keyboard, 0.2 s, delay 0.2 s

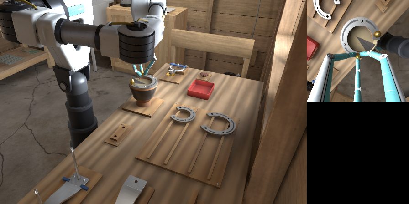R -48 492 1018, 0 100 0, -96 0 28, 12, tips 0 -12 198, 11 7 199, -11 6 199. Camera 630, 0 54 84, 100 -1 0

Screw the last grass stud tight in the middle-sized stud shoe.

> e21 x6 thumb 0 -6 4 index 8 5 4 middle -9 5 5
